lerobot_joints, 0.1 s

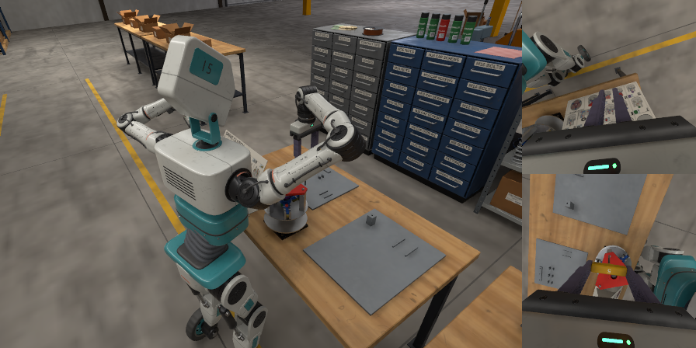R joints 140 43 -112 108 -53 93 -25, 380 -195 1161, 1 -1 -100, -99 11 -1, 79. L joints 80 93 -50 132 -68 112 -160, 263 375 1082, 0 0 -100, 40 92 0, 19. Torso joints 385. Base. Camera -476 -783 1789, 59 58 -56, 68 -74 -5
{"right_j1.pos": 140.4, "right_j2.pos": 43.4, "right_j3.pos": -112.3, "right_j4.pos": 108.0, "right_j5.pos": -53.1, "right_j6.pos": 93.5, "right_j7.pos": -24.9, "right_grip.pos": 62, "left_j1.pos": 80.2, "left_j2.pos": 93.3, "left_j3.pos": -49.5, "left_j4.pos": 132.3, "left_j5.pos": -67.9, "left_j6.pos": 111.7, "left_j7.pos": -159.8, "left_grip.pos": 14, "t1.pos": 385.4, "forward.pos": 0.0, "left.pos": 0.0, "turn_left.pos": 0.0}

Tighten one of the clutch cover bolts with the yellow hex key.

{"right_j1.pos": 143.4, "right_j2.pos": 39.1, "right_j3.pos": -108.3, "right_j4.pos": 111.9, "right_j5.pos": -46.8, "right_j6.pos": 92.1, "right_j7.pos": -18.2, "right_grip.pos": 53, "left_j1.pos": 80.3, "left_j2.pos": 93.2, "left_j3.pos": -49.4, "left_j4.pos": 132.2, "left_j5.pos": -67.8, "left_j6.pos": 112.0, "left_j7.pos": -159.8, "left_grip.pos": 14, "t1.pos": 384.0, "forward.pos": 0.0, "left.pos": 0.0, "turn_left.pos": 0.0}
